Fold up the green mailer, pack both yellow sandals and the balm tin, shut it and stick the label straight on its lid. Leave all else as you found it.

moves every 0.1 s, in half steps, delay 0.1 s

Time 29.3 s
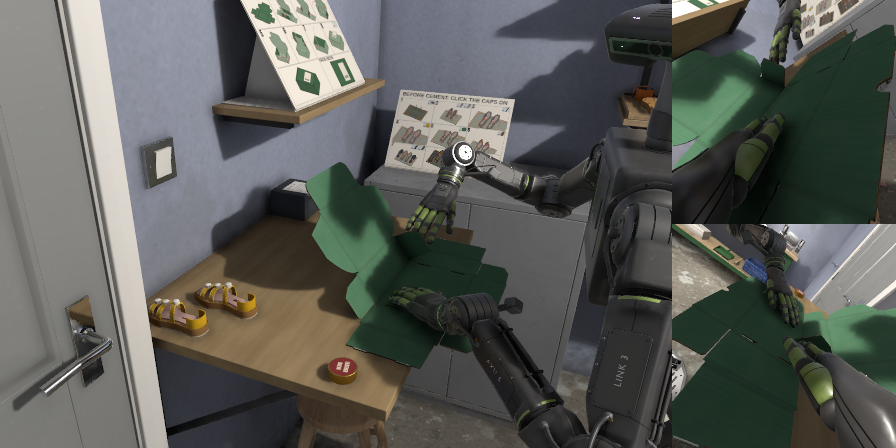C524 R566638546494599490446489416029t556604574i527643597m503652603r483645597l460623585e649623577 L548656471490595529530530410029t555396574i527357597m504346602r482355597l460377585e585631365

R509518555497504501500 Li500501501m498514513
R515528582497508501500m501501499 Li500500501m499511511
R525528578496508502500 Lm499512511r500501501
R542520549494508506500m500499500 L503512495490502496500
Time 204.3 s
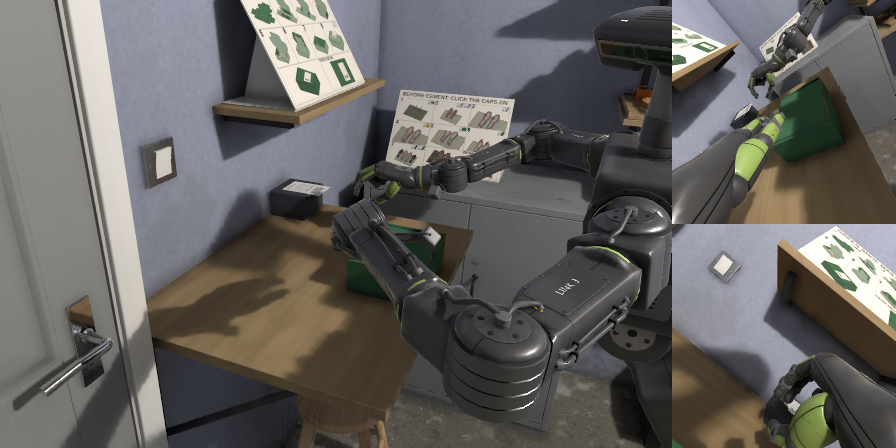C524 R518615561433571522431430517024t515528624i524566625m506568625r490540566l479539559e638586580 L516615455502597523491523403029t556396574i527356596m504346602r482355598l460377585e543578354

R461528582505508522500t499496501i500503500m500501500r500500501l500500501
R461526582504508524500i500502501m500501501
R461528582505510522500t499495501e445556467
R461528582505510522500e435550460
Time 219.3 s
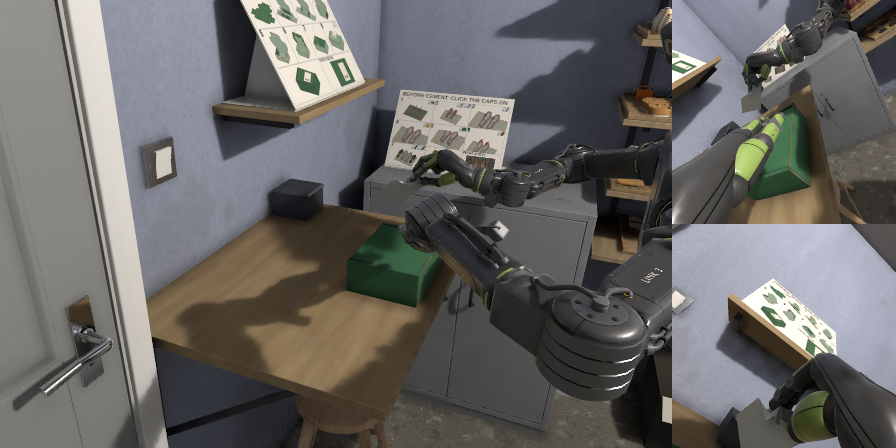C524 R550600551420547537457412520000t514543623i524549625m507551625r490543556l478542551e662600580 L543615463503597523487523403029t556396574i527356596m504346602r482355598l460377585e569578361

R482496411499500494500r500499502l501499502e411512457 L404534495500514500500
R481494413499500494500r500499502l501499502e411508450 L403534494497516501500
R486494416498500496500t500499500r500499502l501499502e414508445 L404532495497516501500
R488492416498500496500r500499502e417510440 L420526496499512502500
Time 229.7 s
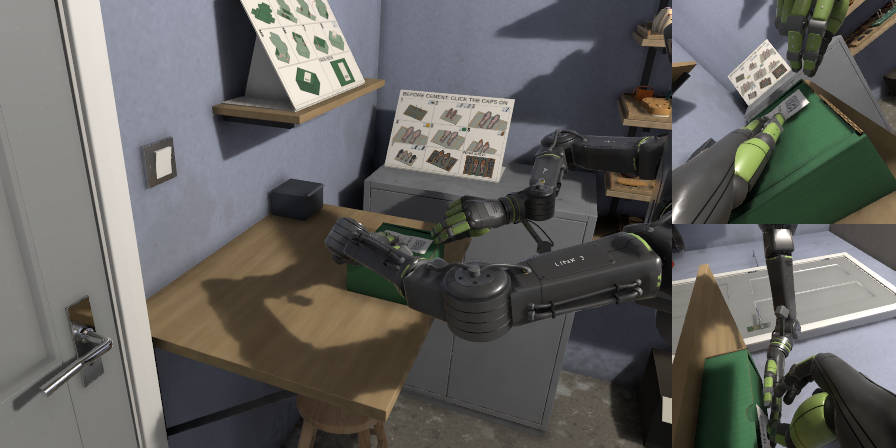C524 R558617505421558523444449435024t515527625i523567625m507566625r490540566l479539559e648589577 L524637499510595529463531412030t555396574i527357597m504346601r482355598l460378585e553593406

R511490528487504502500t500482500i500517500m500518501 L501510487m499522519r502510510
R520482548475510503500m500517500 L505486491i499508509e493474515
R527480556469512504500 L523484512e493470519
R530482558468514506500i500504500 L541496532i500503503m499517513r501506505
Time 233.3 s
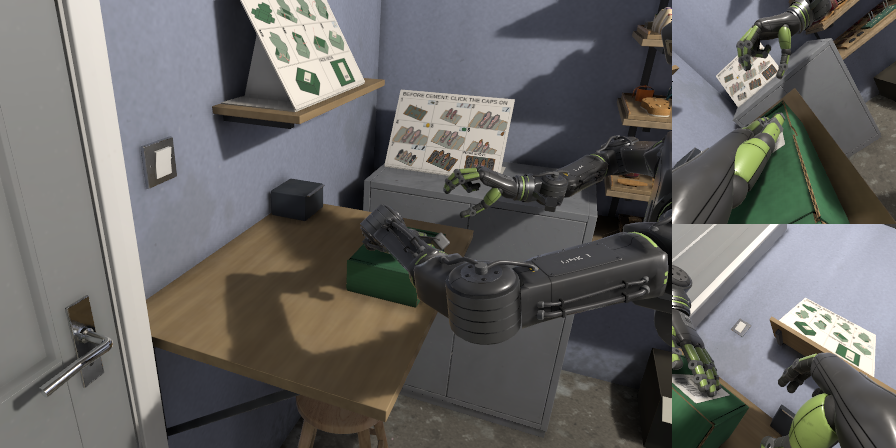C524 R573610542418558504442418503060t515509625i524584626m507584625r490540566l479539559e692595584 L539633497509597522463524410028t555396574i526356597m504350604r482355597l460378585e553588398

L483464401499482502500m500497498
L484468396500482500500e529484419
L483470401498484499500e533482424
L483470405498484499500e536486430
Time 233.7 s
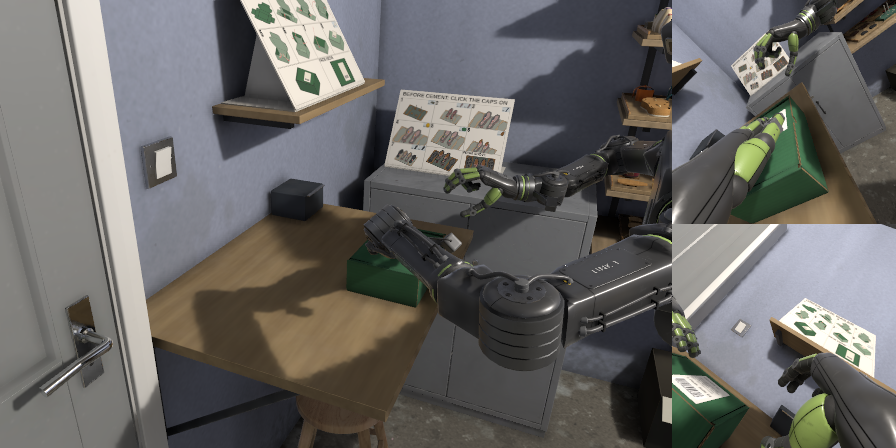C524 R574610542418558504443418502060t515509625i524584626m507584625r490540566l479539559e692595584 L535625476506597523475523406030t555396574i526356597m504346601r482355597l460378585e558583380

L483470405498484499500e537486436
L481468404497484501500
L482470402497484501500
L484470411500484500500
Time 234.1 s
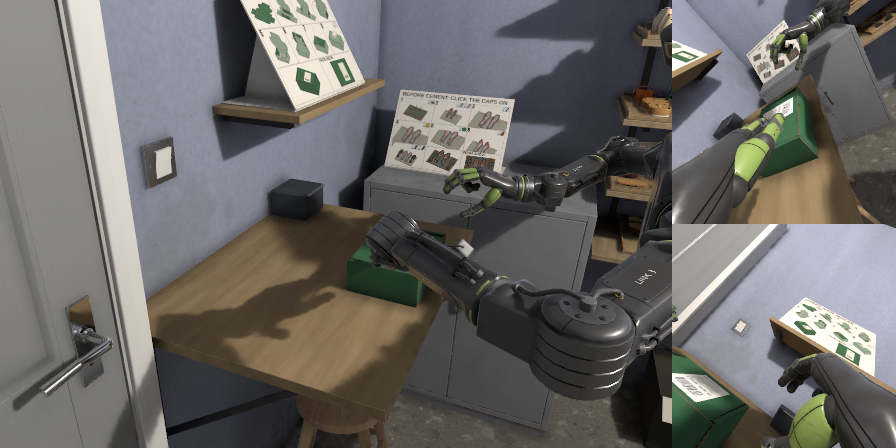C524 R574610542418558504442418503060t515509625i524584626m507584625r490540566l479539559e692596584 L531619455503597522487523403030t555396574i526356597m504347602r482355597l460378585e568579363

L491482445
L499494483
hold
L504500505
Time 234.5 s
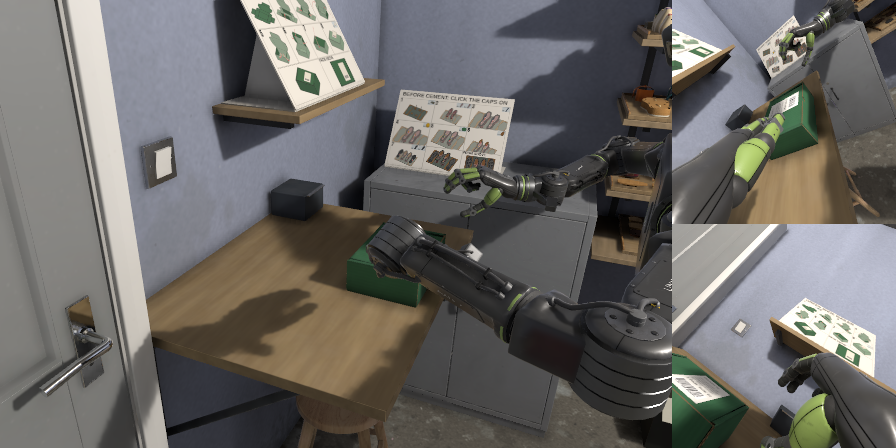C524 R574610542418558504442418503060t515509625i524584626m507584625r490540566l479539559e692595584 L529616444502597523492523403030t555396574i526356597m504347602r482355597l460378585e575578356

hold
hold
R507500500
hold
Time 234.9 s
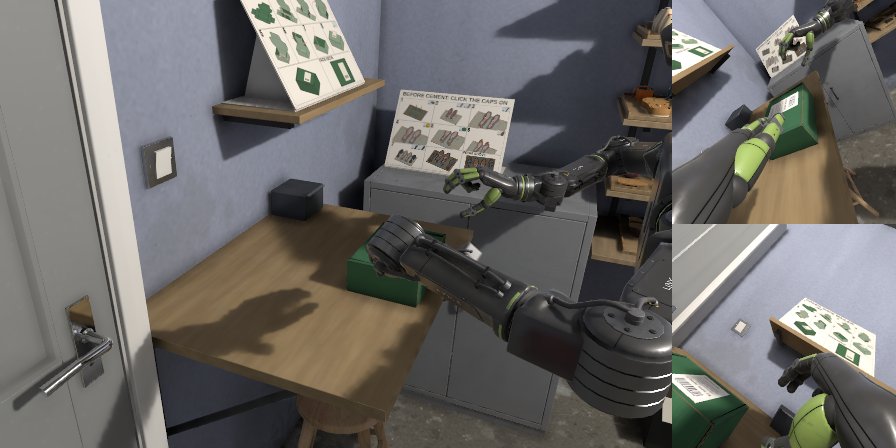C524 R574610542418558504442418503060t515509625i524584626m507584625r490540566l479539559e692595584 L529616445502597523492523403030t555396574i526356597m504347602r482355597l460378585e575578356

hold
R505500503
hold
hold
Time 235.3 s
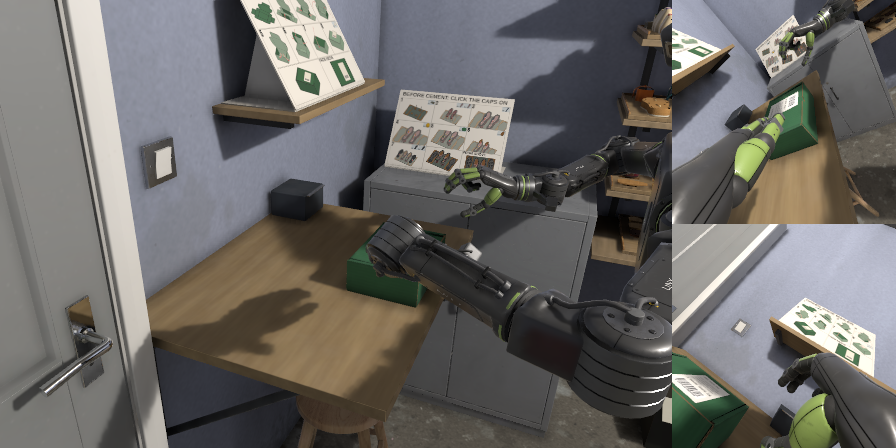C524 R574610542418558504442418503060t515509625i524584626m507584625r490540566l479539559e693595584 L529616445502597523492523403030t555396574i526356597m504347602r482355597l460378585e575578356

hold
hold
hold
hold
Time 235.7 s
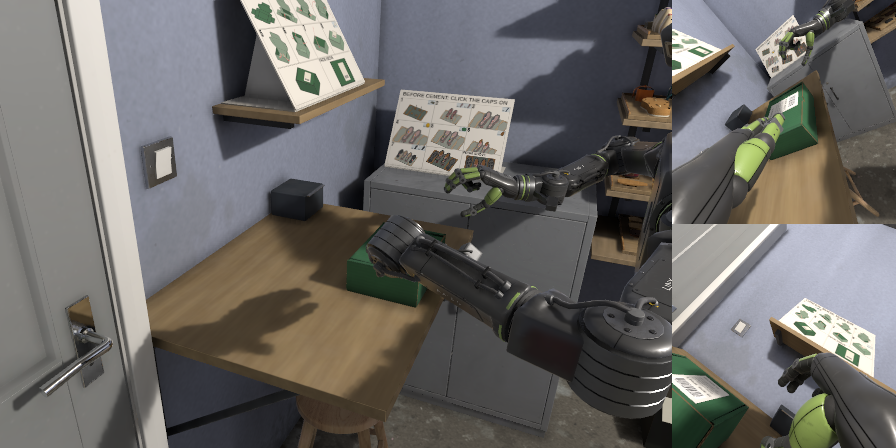C524 R574610542418558504442418503060t515509625i524584626m507584625r490540566l479539559e693595584 L529616445502597523492523403030t555396574i526356597m504347602r482355597l460378585e575578356

done
